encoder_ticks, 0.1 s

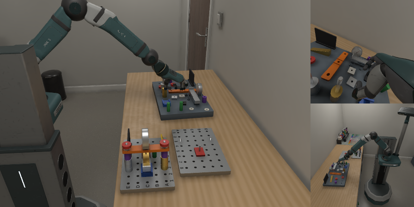R joints 77 38 96 5 28, 238 -628 85, 30 -5 -95, -15 -99 0, 24, tips 17 19 106, 17 74 107, 6 43 74. Torso joints 620. Base. Camera -869 -479 596, 89 -4 -46, -5 -100 -2
2922,2476,3146,2108,2363,24,17,19,106,17,74,107,6,43,74,620,0,0,2048

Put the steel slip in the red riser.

2923,2475,3147,2108,2363,24,17,19,106,16,74,107,6,43,74,620,12,0,2048
